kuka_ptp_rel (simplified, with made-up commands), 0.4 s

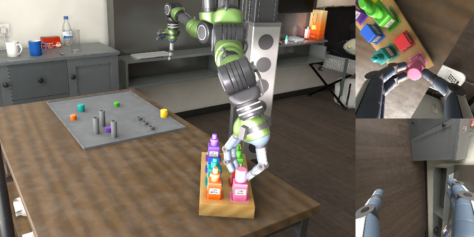R joints 66 -17 125 0 -109 0, 224 -539 156, 26 -58 -77, 31 -71 63, 126, tips 0 -75 146, 12 74 147, -12 74 147. L joints 80 30 63 -24 -72 -128, 159 807 113, 9 -11 -99, -62 77 -15, 29, tips 0 23 145, 12 -23 146, -12 -22 146. Torso joints 711. Base. Camera 430 1627 574, -12 -92 -36, -99 12 2

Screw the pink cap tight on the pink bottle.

L: PTP_REL {A1 -0.20, A2 6.63, A3 -11.33, A4 -2.37, A5 -20.30, A6 42.82}
L: GRIP(34.1)
L: SET_thumb({thumb_x 0.0, thumb_y 0.4, thumb_z 1.0})
L: SET_middle({middle_x 0.0, middle_y -0.6, middle_z 1.0})
